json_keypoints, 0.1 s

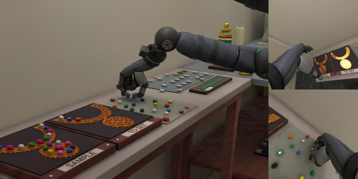R 649 -358 6, 0 0 -100, 98 -22 0, 1, tips 18 34 106, 18 57 108, 6 44 70, -10 40 62, -21 39 56. L 611 11 365, 0 0 -100, -100 0 0, 96, tips 15 12 123, 21 -106 124, 4 -106 125, -13 -107 122, -28 -104 102. Camera 264 829 360, 29 -92 -25, -95 -31 4
{"right": {"points": [649.0, -358.3, 126.3, 638.7, -355.7, 6.3, 659.1, -360.2, 6.3], "thumb": [17.5, 34.3, 106.4], "index": [18.4, 56.7, 108.0], "middle": [6.3, 43.5, 69.8], "ring": [-9.9, 39.9, 61.9], "little": [-21.0, 39.0, 56.2]}, "left": {"points": [611.0, 10.4, 485.3, 552.9, 10.5, 365.4, 668.9, 10.6, 365.3], "thumb": [15.1, 12.0, 123.1], "index": [21.1, -105.7, 124.2], "middle": [4.0, -106.2, 125.3], "ring": [-12.5, -106.9, 121.5], "little": [-28.1, -104.4, 102.2]}}

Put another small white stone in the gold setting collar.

{"right": {"points": [651.1, -334.6, 151.0, 641.3, -332.0, 31.0, 660.9, -336.4, 31.0], "thumb": [17.5, 36.9, 105.0], "index": [18.4, 53.7, 107.0], "middle": [6.2, 43.4, 68.5], "ring": [-9.9, 40.9, 60.7], "little": [-21.1, 39.8, 55.1]}, "left": {"points": [610.9, 10.8, 485.4, 552.9, 10.8, 365.4, 668.9, 10.9, 365.4]}}
